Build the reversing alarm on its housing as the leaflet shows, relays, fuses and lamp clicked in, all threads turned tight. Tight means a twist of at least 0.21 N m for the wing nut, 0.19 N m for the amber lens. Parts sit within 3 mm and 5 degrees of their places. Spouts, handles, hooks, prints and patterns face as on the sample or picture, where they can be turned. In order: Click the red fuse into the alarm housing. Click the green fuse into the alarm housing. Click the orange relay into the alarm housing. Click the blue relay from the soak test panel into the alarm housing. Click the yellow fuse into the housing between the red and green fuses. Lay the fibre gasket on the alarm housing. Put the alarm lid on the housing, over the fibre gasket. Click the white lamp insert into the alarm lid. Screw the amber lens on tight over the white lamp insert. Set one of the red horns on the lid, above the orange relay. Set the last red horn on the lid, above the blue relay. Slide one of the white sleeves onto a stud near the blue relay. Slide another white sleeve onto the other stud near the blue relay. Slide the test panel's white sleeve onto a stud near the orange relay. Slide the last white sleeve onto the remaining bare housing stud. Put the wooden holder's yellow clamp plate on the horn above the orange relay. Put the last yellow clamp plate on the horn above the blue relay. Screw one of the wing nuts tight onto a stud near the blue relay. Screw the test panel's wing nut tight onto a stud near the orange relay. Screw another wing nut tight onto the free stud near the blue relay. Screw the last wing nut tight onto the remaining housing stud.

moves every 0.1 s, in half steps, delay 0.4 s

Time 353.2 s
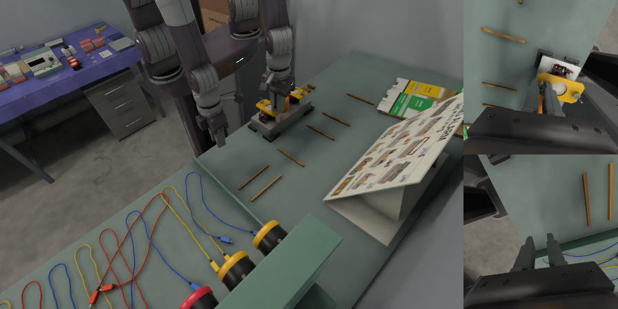C550 R472635378500600501554501416027e455513400 L523631406501600499444501583013e513517446

L498500500500608500500
L498500502500608500500
L496500502500608500500
L496500502500608500500
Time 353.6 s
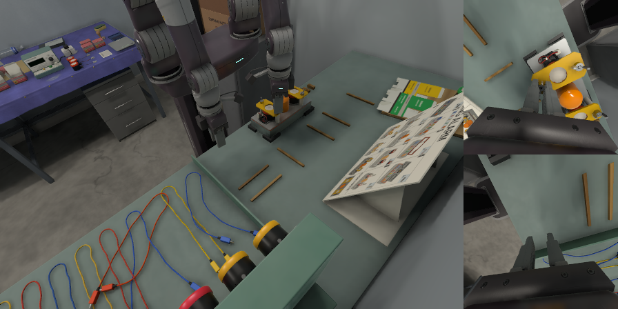C550 R472635378500600501554501416027e455513400 L523631406500600499523501597013e513517446

L496500502500608500500
L496500502500608500500
L496500502500608500500
L496500502500608500500
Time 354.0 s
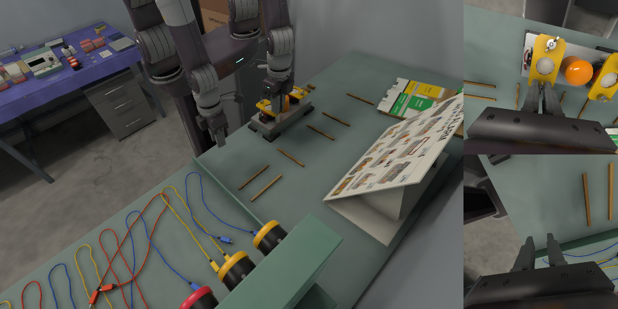C550 R472635378500600501554501416027e455513400 L523631406500600499587500550013e513517446

L496500502500608500500
L498500502500608500500
L498500502500608500500
L498500502500608500500
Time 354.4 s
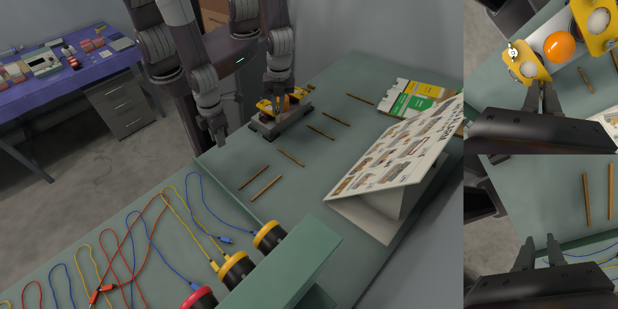C550 R472635378500600501554501416027e455513400 L523631406500600500595500469013e513517446

L498500502500608500500
L498500504500608500500
L498500504500608500500
L498500502500608500500
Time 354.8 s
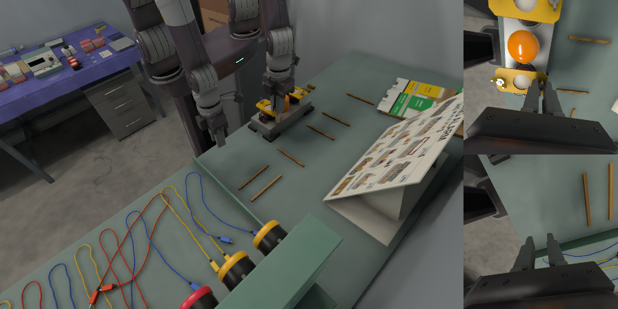C550 R472635378500600501554501416027e455513400 L523631406500600500542500409013e513517446

L498500502500608500500
L498500502500608500500
L498500502500600500500
L498500502500562500500
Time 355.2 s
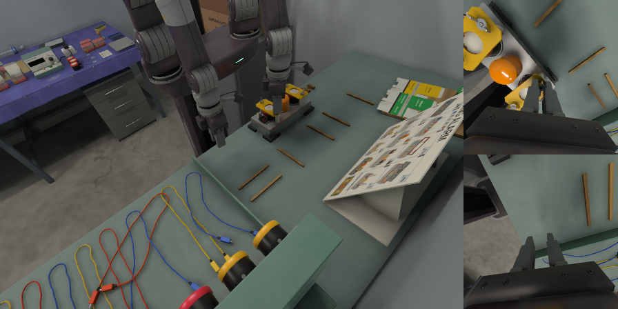C550 R472635378500600501554501416027e455513400 L523631406501600500462500408013e513517446

L498500502500522500500
hold
hold
L498500502500500500525
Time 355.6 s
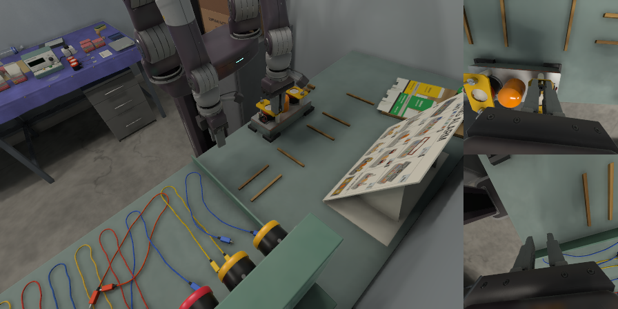C550 R472635378500600501554501416027e455513400 L523631406501600500413501452013e513517446

hold
hold
hold
L500498502500492500500
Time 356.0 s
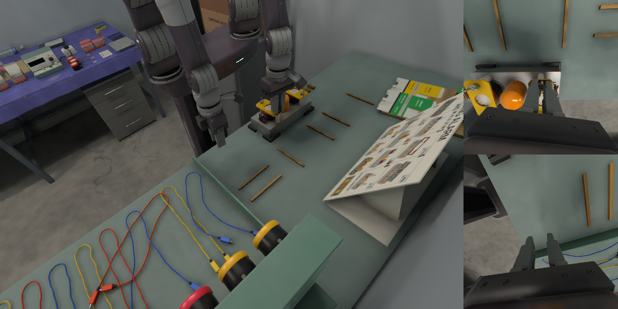C550 R472635378500600501554501416027e455513400 L523631406501600500411501454031e513517446

L500498502500452500500
L500496502500412500500
L500496502500394500500
L498498502500392500500
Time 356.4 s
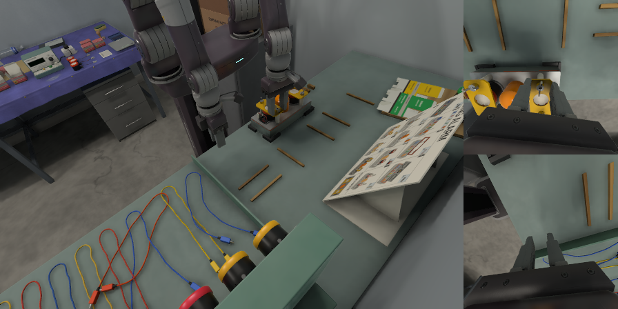C550 R472635378500600501554501416027e455513400 L523631406501600500413501451038e513517446

L498500502500392498500
L500498500500392498500
L500498500500392500500
L500498502500392500500
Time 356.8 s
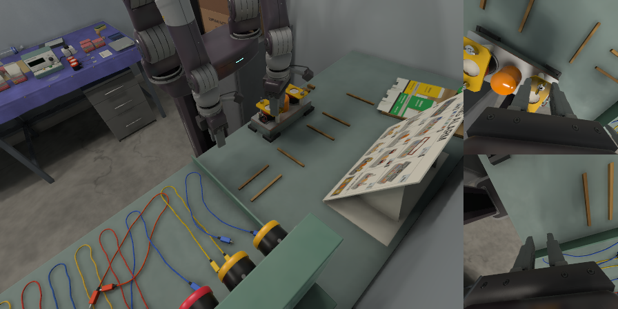C550 R472635378500600501554501416027e455513400 L523631406500600500468500405038e513517446

L500498502500392500500
L498498502500390500500
L498500502500392500500
L500500502500392500500
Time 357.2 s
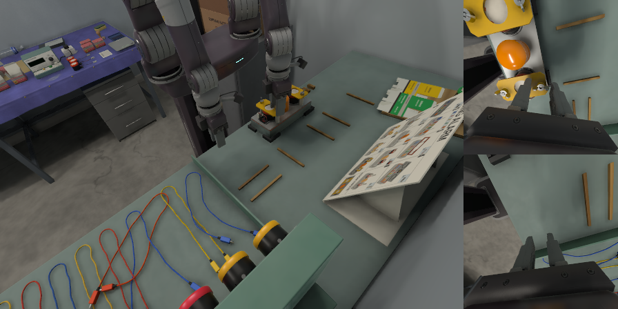C550 R472635378500600501554501416027e455513400 L523631406500600501548500412038e513517446

L500498502500390500500
L500498502500392500500
L500498502500394500500
L500498502500392500500
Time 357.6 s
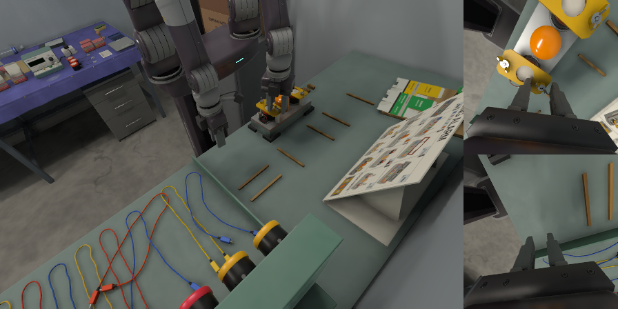C550 R472635378500600501554501416027e455513400 L523631406500600500597500476038e513518446

L500498502500392500500
L500498502500392500500
L500498502500392498500
L500500502500392498500
